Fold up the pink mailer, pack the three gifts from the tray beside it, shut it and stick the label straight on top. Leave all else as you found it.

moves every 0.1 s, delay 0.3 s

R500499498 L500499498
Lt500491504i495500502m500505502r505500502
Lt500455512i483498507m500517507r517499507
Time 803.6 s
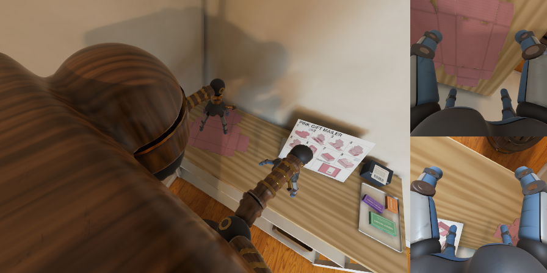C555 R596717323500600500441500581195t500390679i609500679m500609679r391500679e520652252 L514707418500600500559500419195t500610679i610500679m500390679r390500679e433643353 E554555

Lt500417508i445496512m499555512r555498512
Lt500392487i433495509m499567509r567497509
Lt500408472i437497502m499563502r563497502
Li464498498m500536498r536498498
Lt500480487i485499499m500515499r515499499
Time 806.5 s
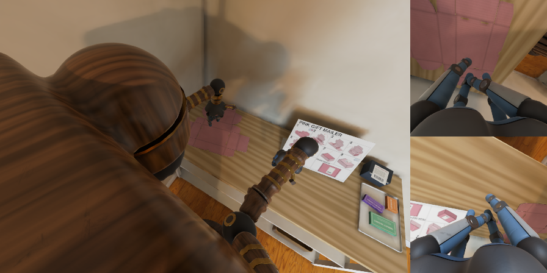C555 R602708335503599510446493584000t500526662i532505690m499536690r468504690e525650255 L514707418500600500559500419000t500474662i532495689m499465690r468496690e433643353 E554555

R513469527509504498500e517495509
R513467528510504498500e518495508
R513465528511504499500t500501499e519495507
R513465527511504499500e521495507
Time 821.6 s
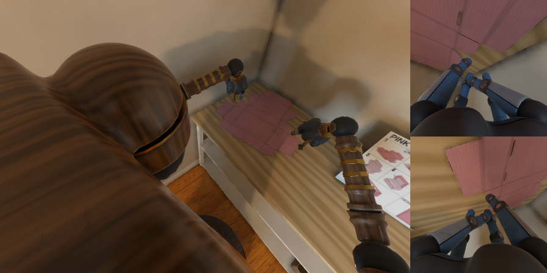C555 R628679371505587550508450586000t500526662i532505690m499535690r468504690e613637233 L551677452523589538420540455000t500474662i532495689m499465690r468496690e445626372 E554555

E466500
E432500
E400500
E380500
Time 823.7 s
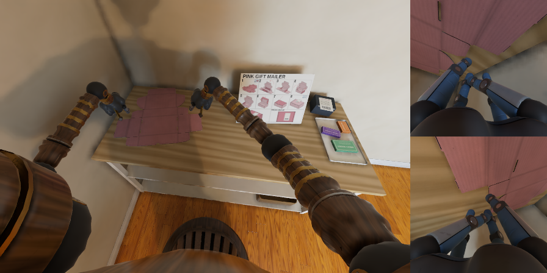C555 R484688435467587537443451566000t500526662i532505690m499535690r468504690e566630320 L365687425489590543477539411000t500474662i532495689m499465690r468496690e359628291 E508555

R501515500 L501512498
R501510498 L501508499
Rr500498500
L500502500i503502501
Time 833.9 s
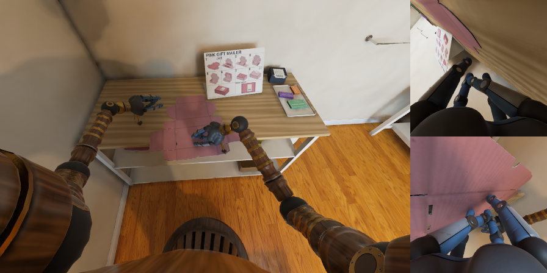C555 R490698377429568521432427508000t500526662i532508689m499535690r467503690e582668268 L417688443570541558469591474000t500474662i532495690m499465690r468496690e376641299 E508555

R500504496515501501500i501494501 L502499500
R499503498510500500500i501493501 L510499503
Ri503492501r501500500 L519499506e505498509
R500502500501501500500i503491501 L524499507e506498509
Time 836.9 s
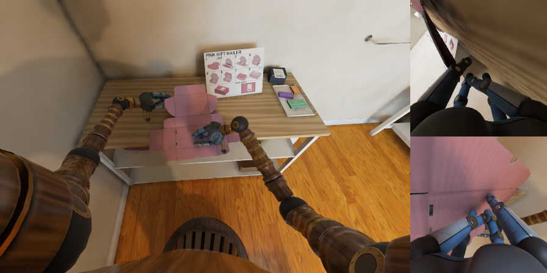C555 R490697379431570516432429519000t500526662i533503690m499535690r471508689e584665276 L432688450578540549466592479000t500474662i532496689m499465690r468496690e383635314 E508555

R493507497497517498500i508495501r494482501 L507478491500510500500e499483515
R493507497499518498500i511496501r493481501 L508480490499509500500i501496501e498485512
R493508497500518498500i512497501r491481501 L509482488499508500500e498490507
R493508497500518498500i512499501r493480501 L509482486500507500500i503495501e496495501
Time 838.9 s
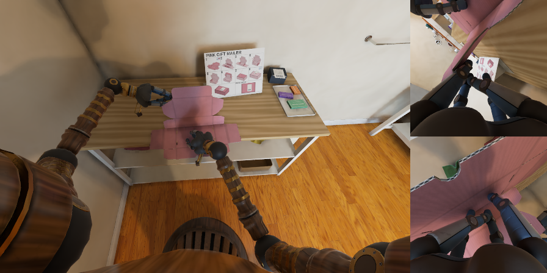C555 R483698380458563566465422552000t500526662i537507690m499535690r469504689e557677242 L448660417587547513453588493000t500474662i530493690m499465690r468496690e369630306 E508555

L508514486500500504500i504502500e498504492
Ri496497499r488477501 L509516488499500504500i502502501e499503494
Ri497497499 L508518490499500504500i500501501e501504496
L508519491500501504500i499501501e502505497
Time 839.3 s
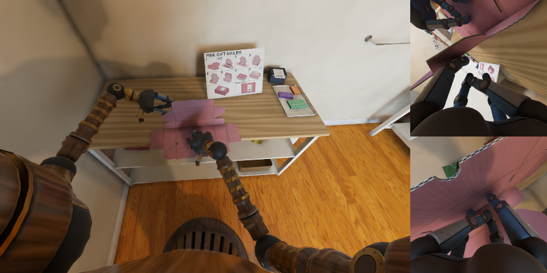C555 R483698380458563566465422552000t500526662i533506690m499535690r469504689e557677242 L452666409584553512448585493000t500474662i539494688m499465690r468496690e368634299 E508555

Ri498497500 L507520493500500504500i498501501e503505498
L507520495499500504500i498501501e503504499
Rr488477501 L506519496500500504500e503503500
Ri500497500 L505519496500500504500i499501500
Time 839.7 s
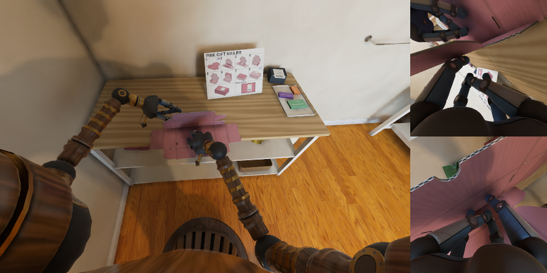C555 R483698380458563566465422552000t500526662i531506689m499535690r468504689e557677242 L455675405581557511443582493000t500474662i538494689m499465690r468496690e368636297 E508555

L505516496500500503500
Ri501497500r488477501 L505515496500500503500i500503500
L505514495500500503500i500503500
Ri502497500 L504510496i500503500
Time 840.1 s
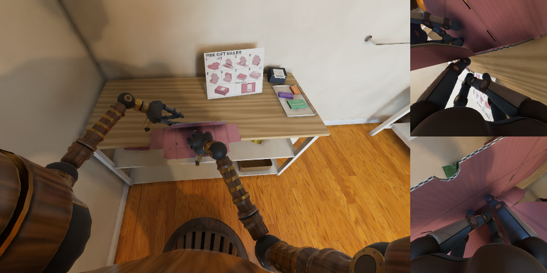C555 R483698380458563566465422552000t500526662i530505689m499535690r468504689e557677242 L456683403578562510439579492000t500474662i533493689m499465690r468496690e370638297 E508555

Li500504500
Ri502497501m500497500r487476501 L501502499i501505501
Ri500497500 L501501499i502506502
Rm500496499 Li503507502
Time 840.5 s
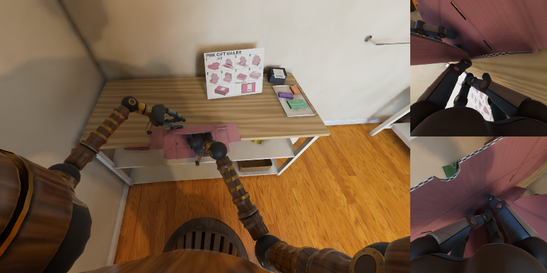C555 R483698380458563566465422552000t500526662i531505689m499535690r469504689e557677242 L458688402576564510437577491000t500474662i528492688m499465690r468496690e371639296 E508555

Ri502497501m500494499 L499498506500501501500i507507502
Rm500496499 L496495519500502502500i510507503e502486522
Rm500497499 L491494527500502502500i510506503e503481529
Ri503498501m500497499 L487496527500502502500i507503502
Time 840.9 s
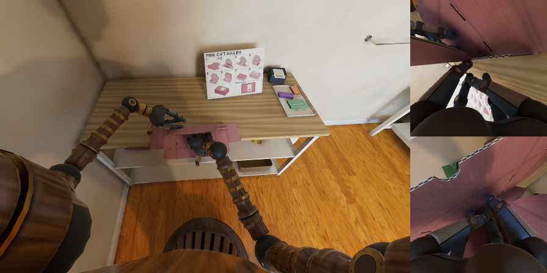C555 R483698380458562566465422552000t500526662i531505689m499535690r469504689e556677242 L458689402576564510437577491000t500474662i526492688m499465690r468496690e371639296 E508555

Ri504498501r486476501 L482500522500501503500i508502501
L478503517500501504500i504500500
Ri505498501 L475506513501500504500i501499500
Rr485476501 L473508509500500505500i501498500e498490506
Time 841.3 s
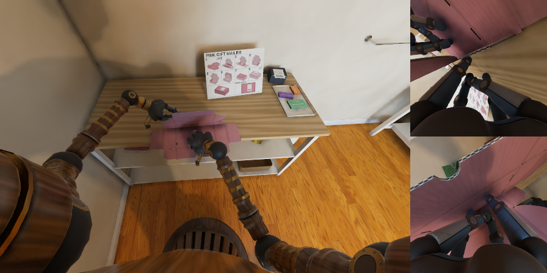C555 R483698380458563566465422552000t500526662i530505690m499534690r469504689e556677242 L453687413575566507434575493000t500474662i536499691m499465690r468496690e373631309 E508555

Ri505498501 L472509503500500505500i505498501e495491504
L472509498500500505500i507498501e493494498
L475509491500499504500i504498500e491498493
Ri504497500r484476501 L480507484500500503500i504498500
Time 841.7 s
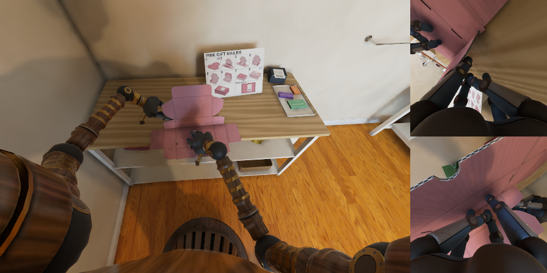C555 R483698380458563566465422552000t500526662i532505690m499534690r469504690e556677242 L441691418571570506430571493000t500474662i533497690m499465690r468496690e372627312 E508555

L485503479500500502500i505499500
Ri503497500m500498500 L492499475i502499500
Ri501497500 L499496474
L506493475
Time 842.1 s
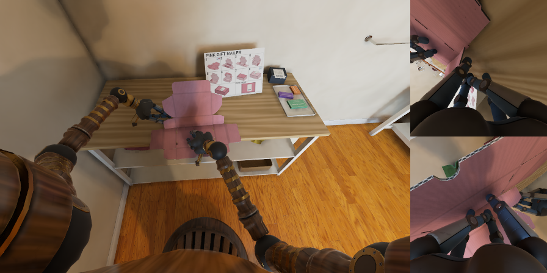C555 R483698380458563566465422552000t500526662i533505690m499534690r469503690e556677241 L432694415567574507427568493000t500474662i532495690m499465690r468496690e369627308 E508555

Rt500501499m500497499 L513492477i506499501e492504483
Rm500497499 L519491480i508499501e494502488
L524491485m501502500
Rr484476501 L528492488i507500501m501502500
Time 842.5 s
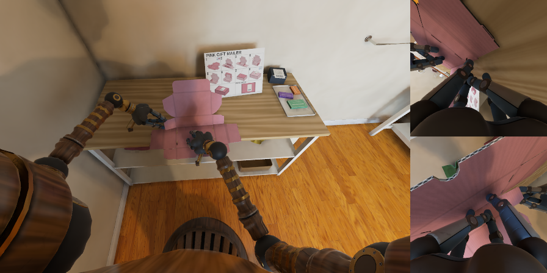C555 R483698380458563566465422552000t500526662i534505689m499536691r468503690e557677242 L430693404567574507426567493000t500474662i526495689m499465690r468496690e364631297 E508555

Ri500498501 L529494489m501502500
L530495490t500498499i506500501
Rt500502498 L530496489m501503499e504503501
L528497489e503503500
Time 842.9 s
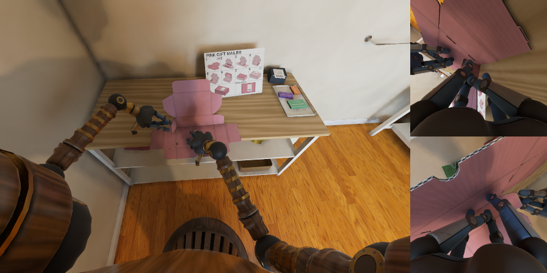C555 R483698380458563566465422552000t500526662i534505689m499535690r468503690e557677242 L441689397567574507426567493000t500475663i526494689m499466690r468496690e363633293 E508555

Rm500497500 L525499492t500496496e504504502
Rt500501500 L523502497m501502499r498500500
L520503503m500502500
Rm500498499 L518505509t500499499m500501500
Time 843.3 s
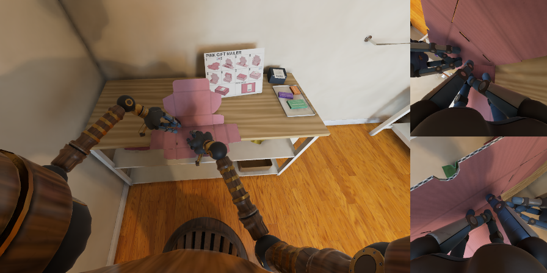C555 R483698380458563566465422552000t500526661i533505690m499535690r468504690e557677242 L453688392567574507426567493000t500474662i525494688m499466690r469497690e364635293 E508555

Rt500503497m500500499 L512505509r498499500
Rt500504496m500499499 L506502504t500500499
Rt500502497m500497499 L502500501
Rt500502498m500498500 Lt500499499
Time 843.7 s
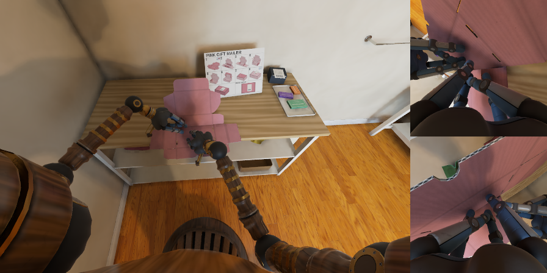C555 R483698380458563566465422552000t500526662i533505690m499536691r468504690e557677242 L461690394567574506426567493000t500474662i525494688m499464690r468497689e368636297 E508555

Rt500501499m500498500r484476501 Lt500497498m500502499r499500500
Rt500503498m500498500 Lt500497498
Rt500501499m500497499 Lt500498499m500503500r500499500
Rt500502499m500496499 Lm500502500r501500500
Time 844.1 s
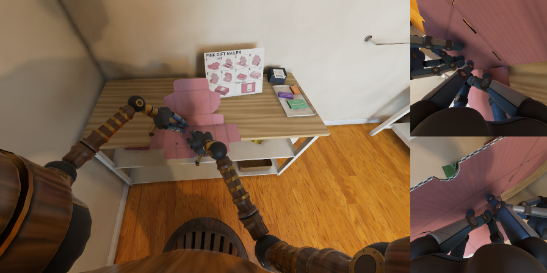C555 R483698380458563566465422552000t500527660i533505690m499536690r468503690e557677242 L462690395567574506426567493000t500475662i525494688m499465690r468496689e368636298 E508555

Rt500502498 Lt500497498r499500501
Ri502498500m500498500 Lm500504499r500500501
Lt500496496r499500501
Ri501498500r483476501e501499505 Lt500498497m500503499r498500500
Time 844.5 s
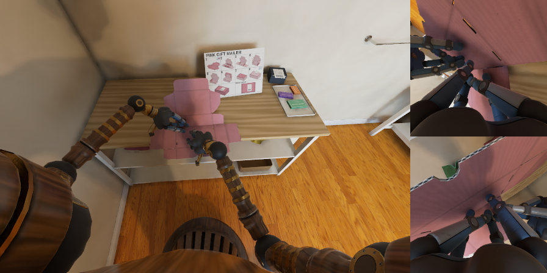C555 R483698380458563566465422552000t500527661i533505690m499536690r468504690e557677242 L462690395567574507426567493000t500474662i525494688m499465690r469496689e368636298 E508555

Rm500495499 Lr502500499
Ri500498500 Lt500499499r501500499
R504506500i500498500 Lm500502500r497500500
R506498498497500501500i499498500
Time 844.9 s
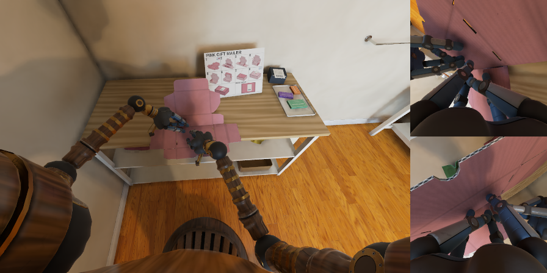C555 R483698380458563566465422552000t500528661i533505690m499537691r468504690e556677242 L462690395567574507426567493000t500473661i525494688m499465690r469496690e369636298 E508555

R508489494497498501500 L501499499500499501500t500499499r495501501
R512488485498495501500i499500500m500496499r488480500 L503498496499493504500m500503499r498501501
R516490475500493502500i499501500r492488499e488501472 L505496494498487508500t500499499
R520494463501491503500i499502500m500497499r493496500 L506494492498485509500r499501501
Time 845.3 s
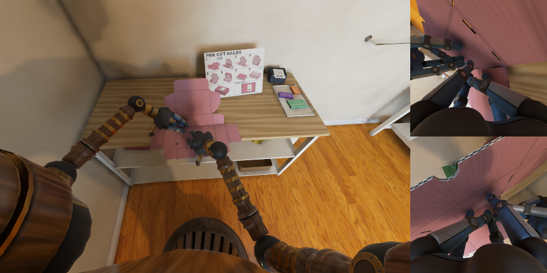C555 R483696379457563565465422552000t500528661i533504690m499536690r461496691e556677241 L462690395567574507426567493000t500474662i525494688m499464690r469496689e368636297 E508555

R523498456502489503500t500501498r504504500 L506494493497485509500m500503500r498500501
R524500454503488503500i500501500m500498499r510517500 L507496495497485508500m500502500e499495506
R525501454503487503500t500500499m500499500r513518499e488494460 L508498496497484508500m500503500r499500500
R525503455502487503500t500501499m500499500r513512499e500494466 L509498497497483506500
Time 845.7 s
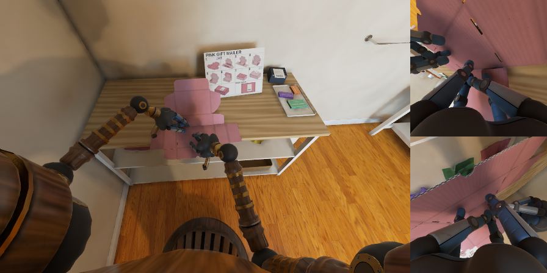C555 R489693368449561561461421548000t500528661i532504690m499536690r452482691e550677228 L463689393558580515422560479000t500474662i524494688m499465690r468497690e366635295 E508555

R523504457502488503500r508507499e508495471 L511498498497483505500m500503499
R520508463502490503500e510496476 L512499499497483504500m500504499r498500500
R516514472501492502500t500502499m500498500 L512500500497483504500t500499499m500503499r499500500
R510521482500495501500 L511500500497483503500
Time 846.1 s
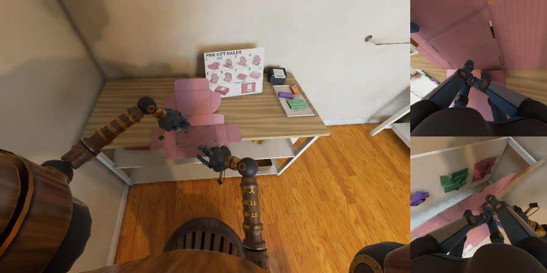C555 R499693348436556553457417536000t500527660i532505690m499536690r463500690e544674209 L466688392544587523424550458000t500474662i524494688m499464691r467497690e367634297 E508555

R505526490500497500500m500497500 L512500500497482503500r501500500
R502530496m500495499 L512500500497482504500
R502530500t500502498 L512501499497483504500t500498498m500503499r502499499
R500526503m500496499 L512503499497485503500
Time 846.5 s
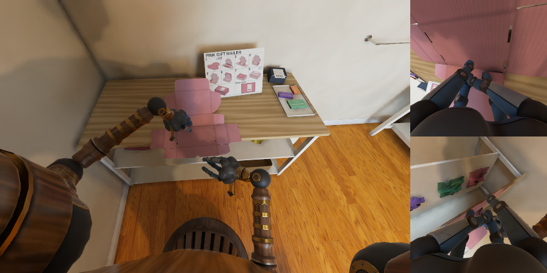C555 R505699336429553546456415529000t500527661i532505690m499537691r467503690e545673200 L470689393532590529436543437000t500474662i524494688m499465690r466497690e373638301 E508555

R499522506500500500500m500496499 L510506500498487503500
R497515511t500501499m500497499 L507510500499490502500t500499499m500502500r501499500
R496509515 L505513500499493501500r502500500e510505503
R496505518 L502515499e505503500
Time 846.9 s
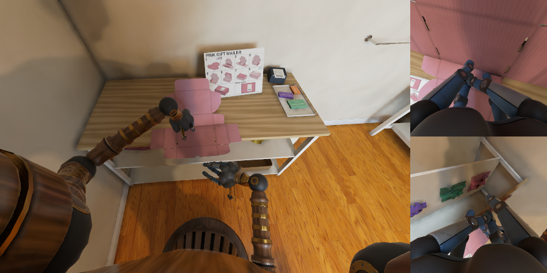C555 R505712336428553545455415529000t500527661i532505690m499536690r467503690e546673200 L474689393520593531452537420000t500474662i524494688m499466690r468497689e381642306 E508555

R496504519m500498500 L501515499500499500500r500499500
R495502519 L501509499t500498499r499500500
R495502518 Lr496501501
R498502512m500496499 Lt500499499r495503501
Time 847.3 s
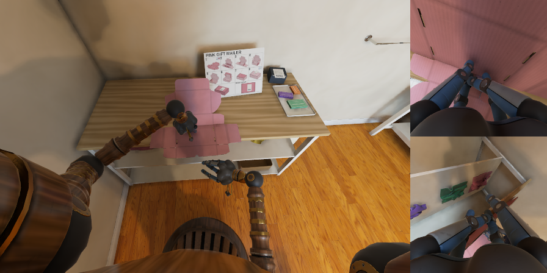C555 R503717343428553545455415529000t500527661i532505690m499535690r467503690e549675209 L476696393514594531461534415000t500474662i524494688m499465690r471496689e386644306 E508555

Rt500501499 Lt500497497
Lt500496497i506500501
Rt500500499 L502506499t500498498i507500501r494504502
R500497500 Lt500497497i508501502m500503499r494504502
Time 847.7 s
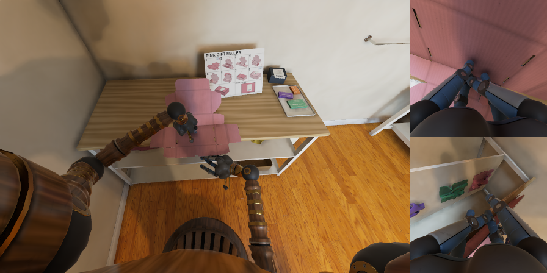C555 R501719350428553545455415529000t500527661i532505690m499536690r467503690e550676214 L476696394513594532462535415000t500474662i524494688m499465690r472494688e386645307 E508555

R500487500500501500500t500503497 Lt500499498i509501502r493505502
R499476500 Lt500500499i507501501m500503499
R499472502500501500500 Lt500499498i508501501r493506502
R499471505t500502498 Lt500501500i508501501r492507502
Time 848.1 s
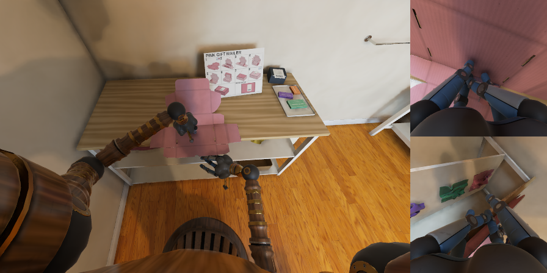C555 R501717350428553545455415529000t500526661i532505690m500534690r467503690e550676214 L476696394513594533461535415000t500472661i524494688m499464690r471494689e386645307 E508555

R499470507500498500500 Lt500498499i510502502r492507502
R499470509500495500500m498499499 Li512503502r492508502
R499471511499492499500t500502498m498499499 Li513504502
R500472511498489497500t500501498m498499499 Lt500499499i514504502r491509502
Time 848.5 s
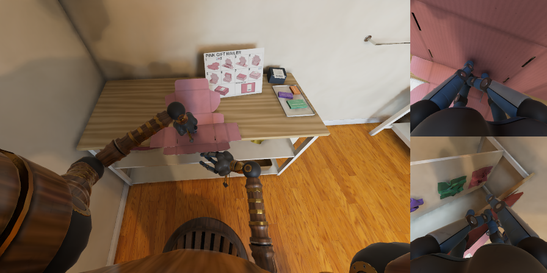C555 R501706352429553546455415529000t500527661i532505690m500534690r467503690e551676216 L476696394514593533461535415000t500474661i523492688m499465690r470494689e386645307 E508555

R501474512498486496500 Lt500498498i515505501r491510502
R502476514499484495500t500501498m500500499r500503500 Li517506502r490511502
R504481517499482494500t500501499m500497499r500504500 Lt500499499i518507501
R506485519498482494500t500502498m500498499 L501506497498500500500i517506501r491512502
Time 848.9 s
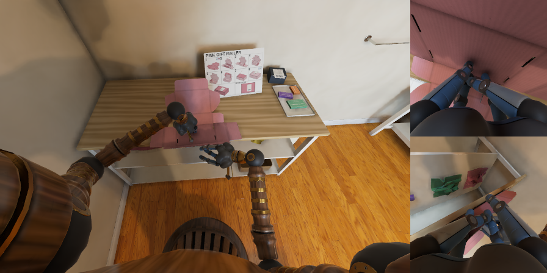C555 R500694355425556536450417525000t500527660i532505690m499534689r468501690e556678231 L476696394514593533461536415000t500473661i524492688m499465690r470493689e386645306 E508555

R507489521499482494500t500502499m501500500r497505500 Li521506502r491513502
R507493522499482494500r496505500 Li512505502r491514502
R506496521499484495500r494504501 Li508505502r491514502
R505499521500487496500m500499500r492503502 Lt500496497i504505502r492514502
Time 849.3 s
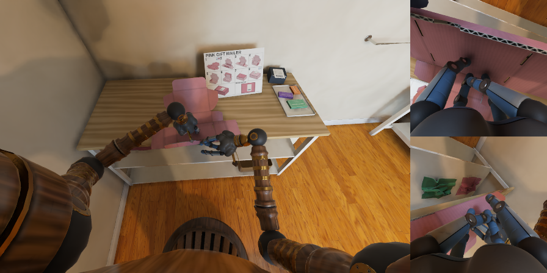C555 R502688361424563515439422513000t500527659i532505690m499533688r472502689e562675255 L476696394514593533461536415000t500473661i536494687m499465690r468493689e386645306 E508555

R503502520501490497500r493502502 Li503505502r492514502
R502503518501493497500r492501502 Lt500498498i502505502r493515501
R501502511500496498500r492500502 Lt500499499i502505502r491515501
Rm500498500r488498503 Lt500499499i501505502m500502500r493514501
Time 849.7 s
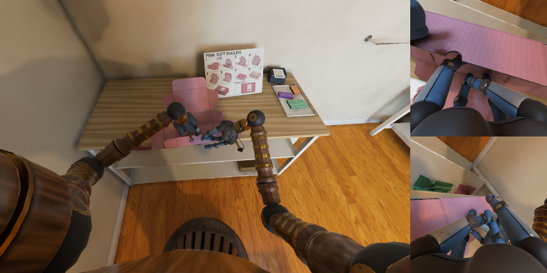C555 R504687370426568498432426499000t500528659i532505690m499535689r471506689e566669273 L476696393514593533461536415000t500473661i540495689m499465690r467495690e386645306 E508555

Rt500502499 Lt500497498r494513501
Rr488497503 L500508498i500505501r492513501
Rr488497502 Lt500498498i503505501m500504499
Rr488496502 Lt500498498i501505500m500505499
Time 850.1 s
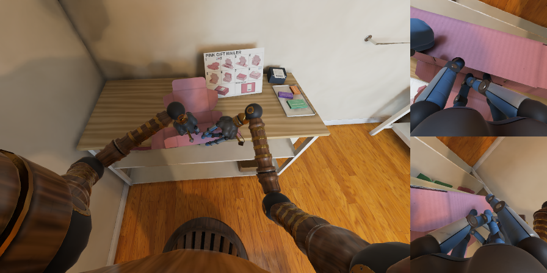C555 R504688373428569494431428495000t500528659i532505690m499535689r473507688e567667277 L476696393514593533461536415000t500473661i538495690m499464690r466497691e386645306 E508555

Rr487496502 Li499505500
R505499496500499499500m500498500 Lt500498498i498505500m500503499r494512500
R513498486500495499500r489496502 L500509498
R518499479501494499500r490495502 L500510498i496505499r492512500
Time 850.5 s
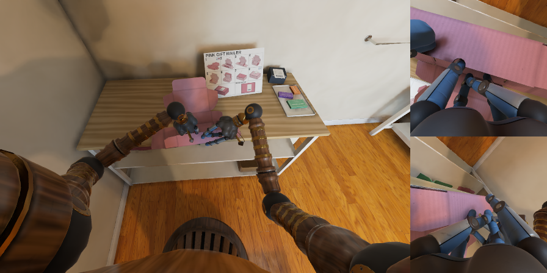C555 R504688373428569494431428495000t500529659i532505690m499535689r470506689e567667278 L476696393514593533461536415000t500472661i538495690m499464690r466497691e386645306 E508555

R519502476500495499500m500498500r490495502 L500511498i495505499m500501500r496512500
R520505477500496498500r498497501 Li494505499r496512500
R523509482500498498500r499499501 L499511499i493505499
R528510488500499498500m500498500r503500500 Li492505498
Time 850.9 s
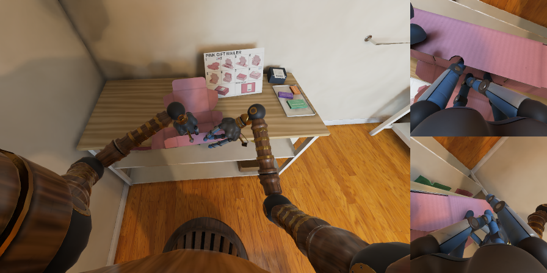C555 R510688367429570490431429490000t500529660i532505690m499536690r461502690e568669273 L476696393514593533461536415000t500472660i537495691m499464690r464497690e386645306 E508555

R536511496499499498500r501501500 Li493505498r496512501
R540510503499499497500m500497500r500501500
R541508510500500497500m500495499r499501500 Li494505499r496512501
R535506516m500494499r501501500e517493514 Lt500498498i494505499m500503500r500512500
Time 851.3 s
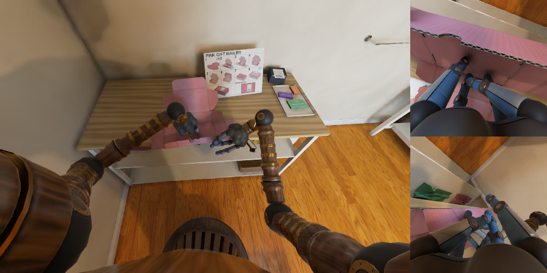C555 R521691360431572489429430488000t500529660i532505690m499538691r460501691e570671268 L476696394514593533461536415000t500472660i535494690m499463690r463497690e385645306 E508555

R525504520r502502499 Li493505499
R516502524500500499500t500501499m500495499r507501498 Lm500505499r501512500
R507500527m500496499r501501500 Lt500498498m500504499
R501498528r504501499 Lt500499499i495505499m500505499r502512500
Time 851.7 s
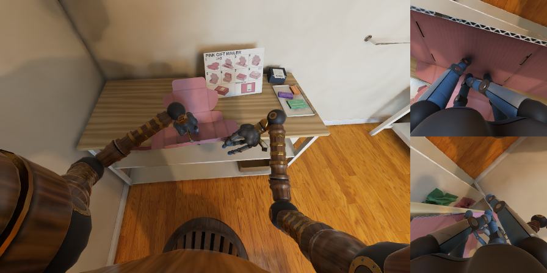C555 R536694364433573489428432488000t500528660i532505690m499537691r461502691e574669271 L476696394514593533461536415000t500472660i533495690m499463691r464496690e385645306 E508555

R497497527m500496499r503501499 Li494505498m500504499r503512499
R492495525 Lr503512499
R487493523t500501499 Lt500499499i497505499r503512499
R482492519m499496499r499500500 Li497504499r503512499
